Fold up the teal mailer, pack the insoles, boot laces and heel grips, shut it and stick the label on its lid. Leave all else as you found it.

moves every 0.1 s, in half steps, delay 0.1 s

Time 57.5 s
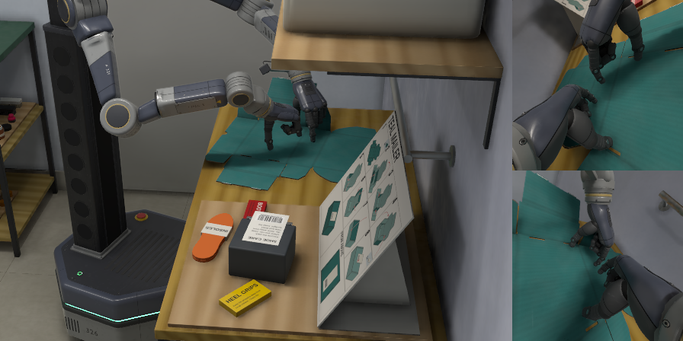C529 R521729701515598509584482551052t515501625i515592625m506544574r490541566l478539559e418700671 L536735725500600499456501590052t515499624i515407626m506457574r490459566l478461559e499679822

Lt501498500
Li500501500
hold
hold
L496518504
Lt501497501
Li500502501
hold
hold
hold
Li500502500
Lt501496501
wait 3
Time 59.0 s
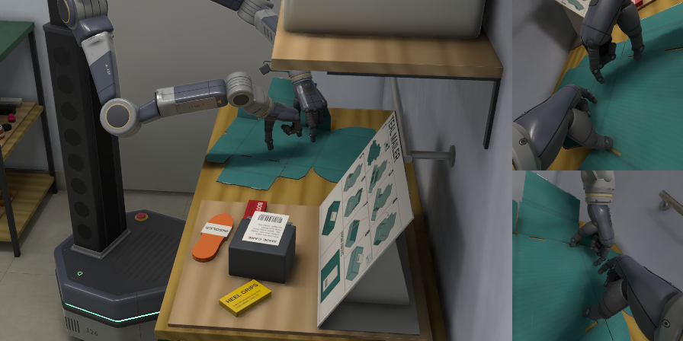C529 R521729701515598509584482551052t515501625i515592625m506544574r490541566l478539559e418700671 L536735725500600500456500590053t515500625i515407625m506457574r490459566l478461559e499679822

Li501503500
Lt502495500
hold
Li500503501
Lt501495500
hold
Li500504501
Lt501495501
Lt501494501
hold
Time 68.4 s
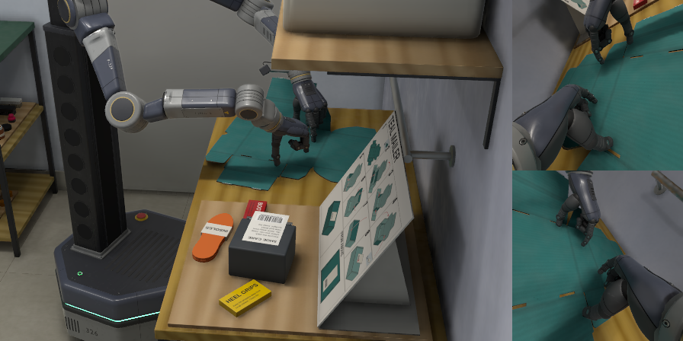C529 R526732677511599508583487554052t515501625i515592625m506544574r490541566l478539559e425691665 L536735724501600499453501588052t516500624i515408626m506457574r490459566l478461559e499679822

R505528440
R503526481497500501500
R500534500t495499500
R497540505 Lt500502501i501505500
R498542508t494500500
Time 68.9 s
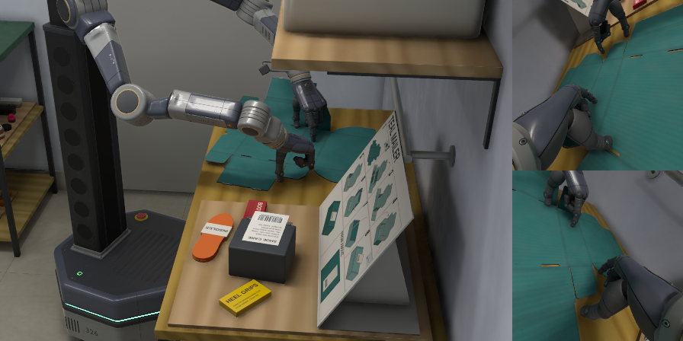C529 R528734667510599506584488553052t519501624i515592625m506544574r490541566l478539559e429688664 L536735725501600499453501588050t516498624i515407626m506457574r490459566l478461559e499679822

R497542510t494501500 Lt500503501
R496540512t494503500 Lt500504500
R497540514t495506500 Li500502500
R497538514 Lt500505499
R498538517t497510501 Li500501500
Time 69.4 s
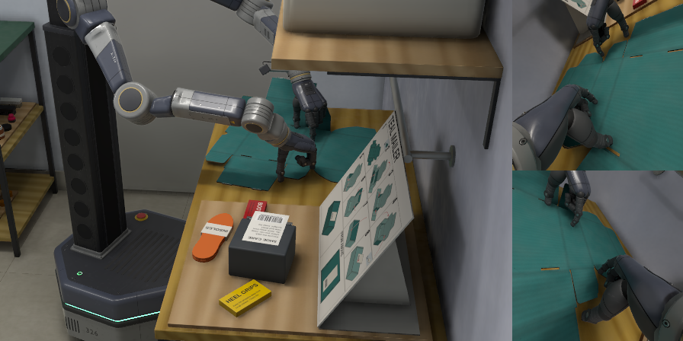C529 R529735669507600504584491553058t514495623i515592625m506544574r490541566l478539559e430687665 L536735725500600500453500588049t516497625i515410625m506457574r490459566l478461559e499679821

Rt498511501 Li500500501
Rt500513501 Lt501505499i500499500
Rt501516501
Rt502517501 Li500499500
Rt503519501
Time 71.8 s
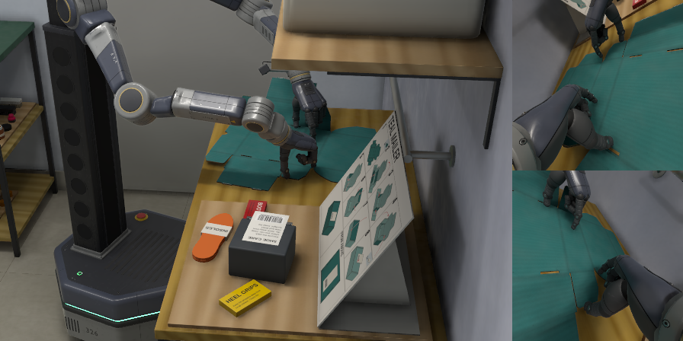C529 R530734670509599505584490554043t516510625i515592625m506544574r490541566l478539559e430688665 L536735725500600500453501588052t516499624i515406626m506457574r490459566l478461559e499679822

Rt502494500
Rt502493500
Rt502492500 Lt501501501
Rt502491500 Li500501501
Rt502490499 Li499502501
Rt502489499
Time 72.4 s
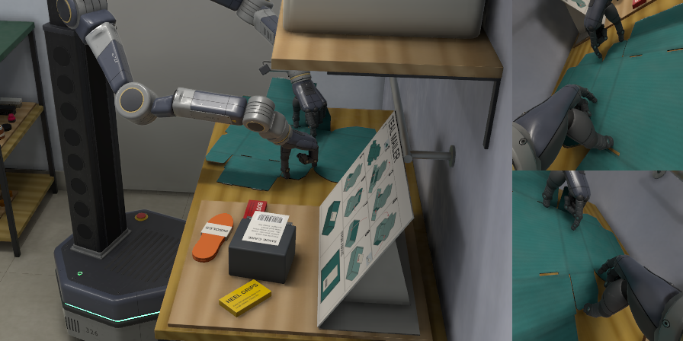C529 R530734671509599505584490554046t515507625i515592625m506544574r490541566l478539559e430688665 L536735725500600500453500588052t516499625i515407625m506457574r490459566l478461559e499679821

Rt502488499
Rt503487499 Lt500500499
Rt503487499
Rt502486499
Rt502485498 Li500502500
Rt502484498
Rt502484498
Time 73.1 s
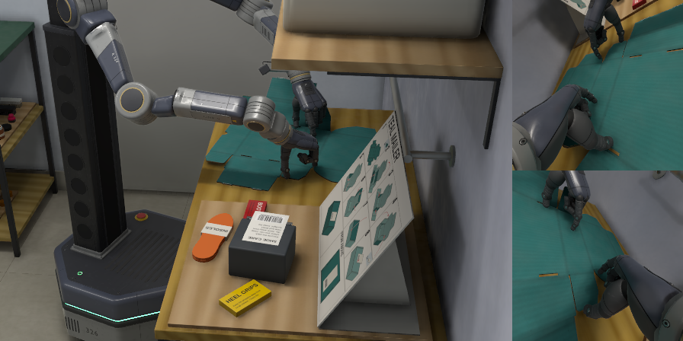C529 R530734671510599505584489554048t515505624i515592625m506544574r490541566l478539559e430688666 L536735725500600500453501588053t516500624i515407625m506457574r490459566l478461559e499679822

Rt502484498 Li500503501
Rt502483498 Lt500499501
hold
hold
Li500503500
Rt502493499 Lt499499500
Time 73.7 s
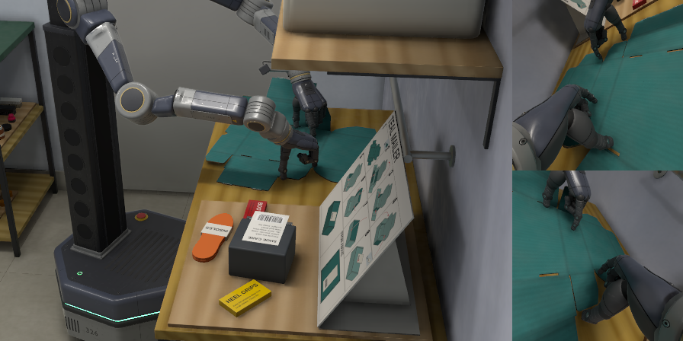C529 R530735671509600505584490554059t515494623i515592625m506544574r490541566l478539559e431688666 L536735725500600500453501588052t516499625i515407626m506457574r490459566l478461559e499679822

Rt502497499
Rt502501500 Lt499498500
Rt502505501 Li500503500
Rt502507501
R487528498t502507501i500502500e480516499
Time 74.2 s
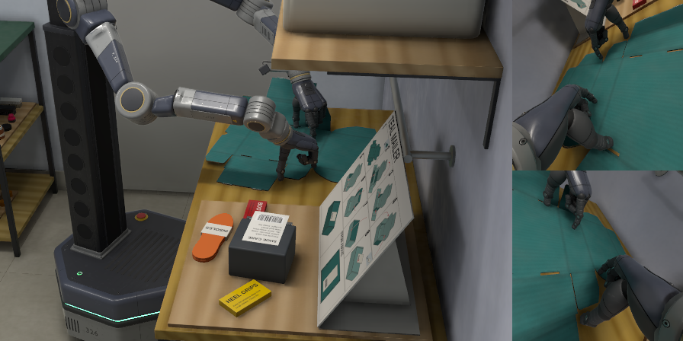C529 R530735670508600504584491554061t516492623i515592625m506544574r490541566l478539559e431688665 L536735725500600500453500588053t516500624i515407625m506457574r490459566l478461559e499679822

R485500490t502508501 Li500504500
R486478484t502507501i500502500 Li500504501
R491476482t501504501 Lt500496501
R493488487t498501501
R496498496t497499500 Lt500494501
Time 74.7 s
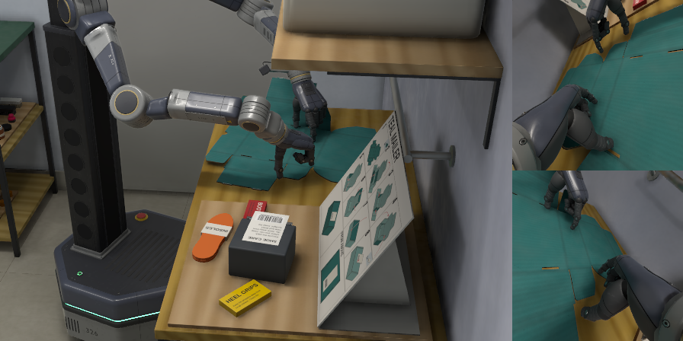C529 R527731666510599507584488554054t518501624i515594625m506544574r490541566l478539559e427688663 L536735725500600499453501588053t516501624i515408626m506457574r490459566l478461559e499679822

Li501502500
hold
Rt500504500i500495498 Lt500494500
Rt500509495i500488488
Rt500513487i500487484
Rt500512483i501490485 Lt499493501
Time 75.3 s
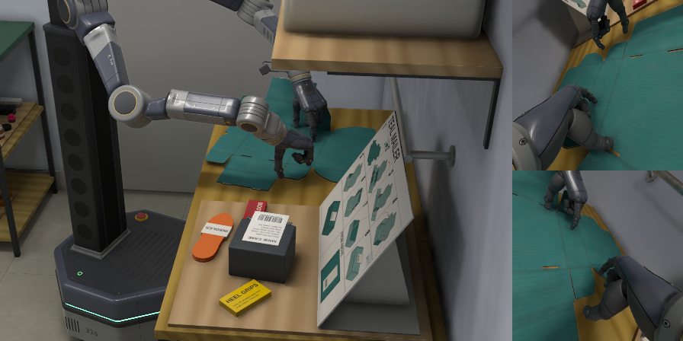C529 R527731666510599507583488554043t516506622i515584619m506544574r490541566l478539559e427688663 L536735725500600499453501588053t516500624i515408625m506457574r490459566l478461559e499679822

Rt500504491i501497493
Rt500503495i500499499
Rt500505499i501496500m500500499r500500498l501500499 Lt499493500
Rt500502499i500500499m500500501r500500499l501500500
Rt500505499i501494497m500500499r500500498l500500499 Lt499492500
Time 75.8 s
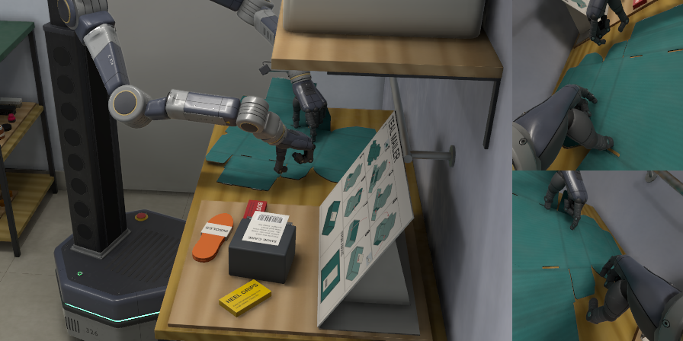C529 R527731666510599507583488554029t516517609i516576609m506544574r490541566l479539559e427688663 L536735725500600500453500588053t516500624i515408625m506457574r490459566l478461559e499679822

Rt500499498i499501499r500499500 Li500503501
Ri500501500m500499500r500500501l500500501
Rm500500501
Lt499492501
Lt499492501
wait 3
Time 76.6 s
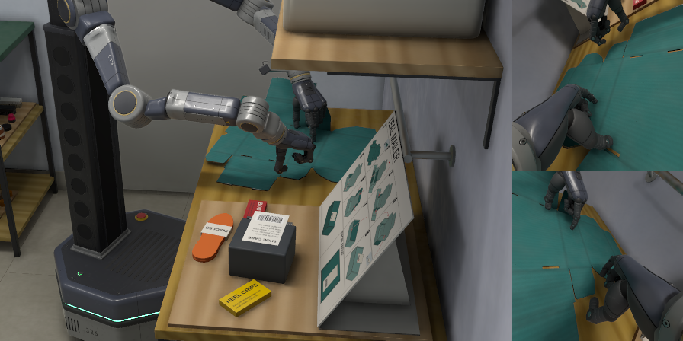C529 R527731666510599507583488554029t516516607i516577607m506544574r490541566l479539560e427688663 L536735725500600500453500588050t516497624i515408626m506457574r490459566l478461559e499679822

R502502501 Lt499494501
Lt499495501
hold
Lt499496500
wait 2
R500514500 Lt500497500i501502500
R500534500
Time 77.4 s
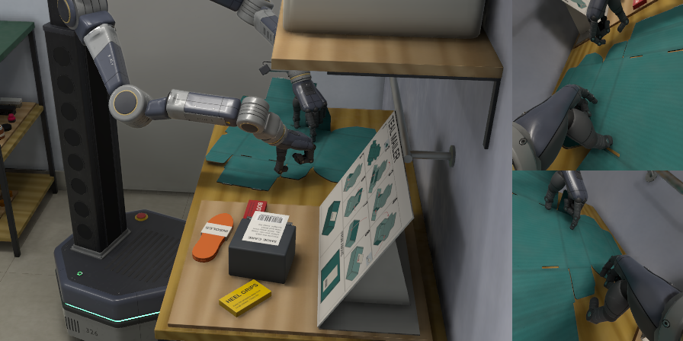C529 R527733666510599507583488554029t516516607i516577607m506544574r490541566l479539560e427688663 L536735725500600500453500588050t516497624i515408626m506457574r490459566l478461559e499679822

R500540504
R502532505 Lt499497501
R503516508 Lt499498501
R504506515
R505504521
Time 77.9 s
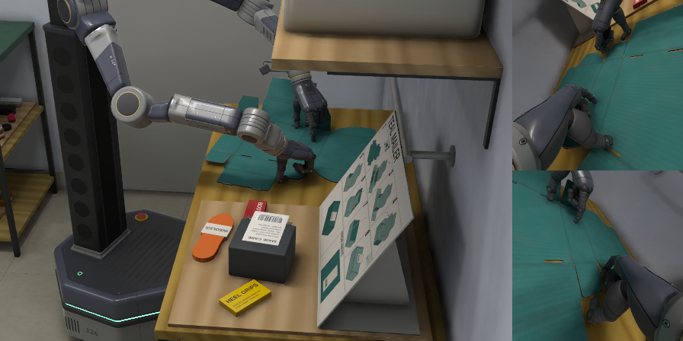C529 R528739668510599507584488554029t515517607i516577607m506544574r490541566l479539560e428690665 L536735725500600500453500588050t516497625i515408625m506457574r490459566l478461559e499679822

R504504522t501500500
R504494522 Lt500499500
R505482521t504501500 Li500501500
R506462523502500496500t506502499 Li501500500
R507448530503500495500 Lt501497500i501498500
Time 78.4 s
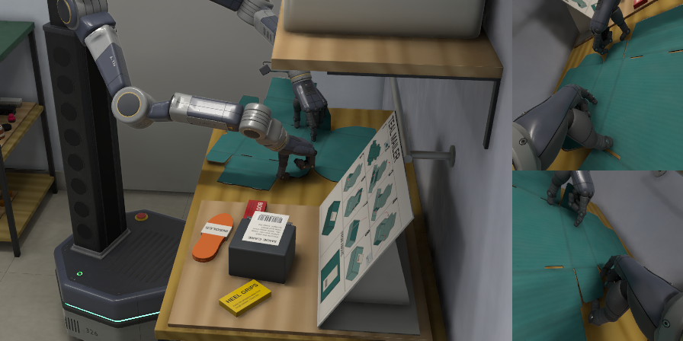C529 R529735670511599506583487554031t512514608i516577607m506544574r490541566l479539560e428690665 L536735725501600500453501588051t515500625i514411625m506457574r490459566l478461559e499679822

R508448542504500496500t507504498e498496495
R512456551507500495500e503496499 Li502497500
R514472556507500495500t508504498 Lt502496500i502496500
R515488559504500496500
R515508559504500496500t506500499
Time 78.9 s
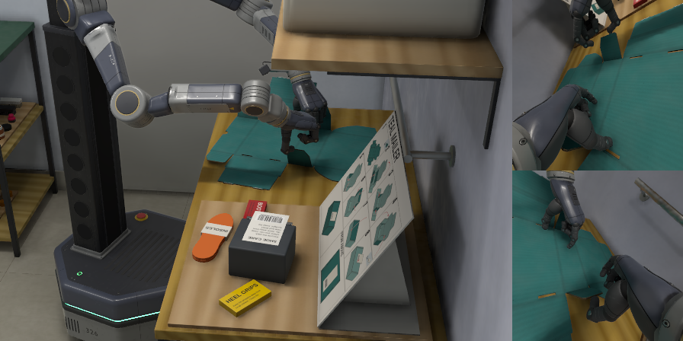C529 R532722681516598510582481553025t518520605i516577607m506544574r490541566l479539560e428689665 L536735725501600500453501588051t515499624i515409625m506457574r490459566l478461559e499679822

R514522556504500496500
R512538551505502494500t502495501
R513546549507502490500t500495501 Lt502497501i501498501
R508548538506500487500t499496501
R504552524505500489500t498496501
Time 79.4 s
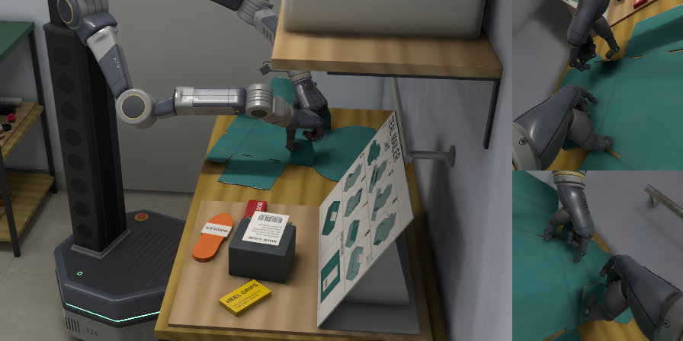C529 R536731695523596515581472552028t521517606i516577607m506544574r490541566l479539560e428695672 L536735725501600499453501588051t516499624i515409626m506457574r490459566l478461559e498679823

R489528517t497497500 Li501496500
R471492517499500502500t496498500 Li501496499
R446470513493500510500t497499500e467508481
R425468511488500519500t498500500
R439478505489500517500
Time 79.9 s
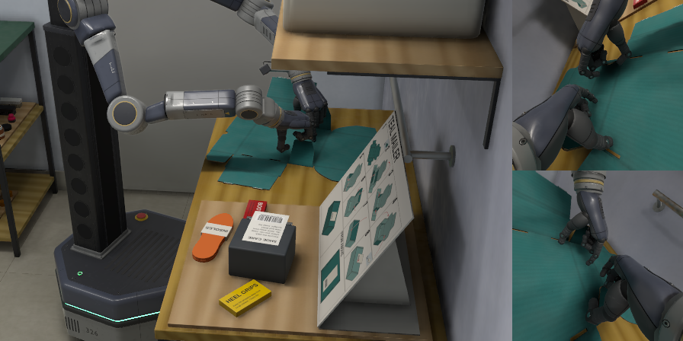C529 R525730699518598511582478553031t516515607i516577607m506544574r490541566l479539560e420699671 L536735725500600500453501588052t515499624i516407626m506457574r490459566l478461559e499679822

R473492500t500501499 Lt503496500
R496500500 Li500498499
Rt500501500
hold
Lt503496501i500499500
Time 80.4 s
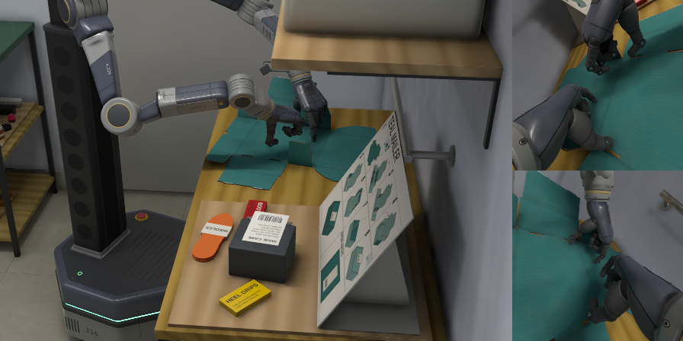C529 R522729699515598509583483553029t516516607i516577607m506544574r490541566l479539560e419699671 L536735725500600500453500588053t515499624i516407625m506457574r490459566l478461559e499679822

hold
hold
Lt503496501
R482500495 L495510502
R443500485498500504500 L495488502i499500500
